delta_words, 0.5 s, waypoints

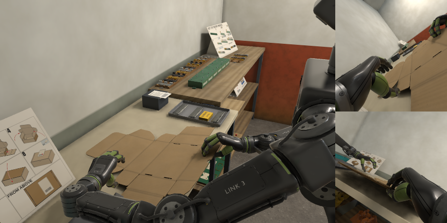R 136 573 783, -80 58 -12, -60 -79 17, 0, tips 17 42 122, 24 55 124, 4 57 124, -12 57 120, -28 54 109. L -176 562 678, 17 74 65, -17 67 -72, 62, tips 15 -8 124, 21 -85 126, 4 -85 125, -12 -86 122, -27 -87 109. Base. Camera 638, -1 44 90, 100 2 0

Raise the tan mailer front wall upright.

R left 5 up 51 away 4 tipnear 4 tipright 7t502527486i495481492m500490496r500497499l501499499 L right 2 down 28 away 8 tipaway 3 tipright 1 close 1t500500500i500501500m500500500r500500500 B500500500
